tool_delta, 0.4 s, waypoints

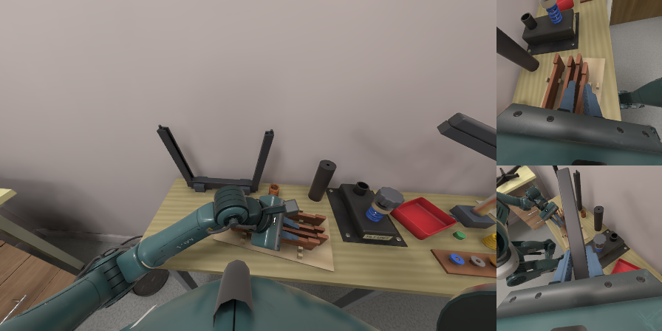R 455 161 152, -68 62 39, 50 0 87, 25. L 116 409 212, 72 69 11, -22 37 -90, 16. Base. Head -3 41. Camera 495, 0 65 76, 100 0 0

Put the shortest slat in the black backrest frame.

R500500500499499500476 L503501505500500500500 B500500500
